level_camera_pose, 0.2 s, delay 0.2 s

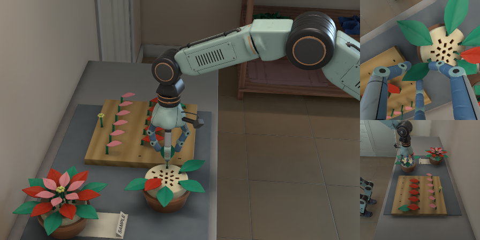R -15 852 1036, -1 100 -9, -87 -6 -49, 43, tips 0 -30 147, 25 14 146, -27 15 147. Base. Camera 976, 1 59 81, 100 -2 0
R496713509499600491413494451043t500500500i500500500m500500500 B500500500

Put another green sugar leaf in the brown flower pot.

R496716509499600495413497451040t500498500i499499501m505499499
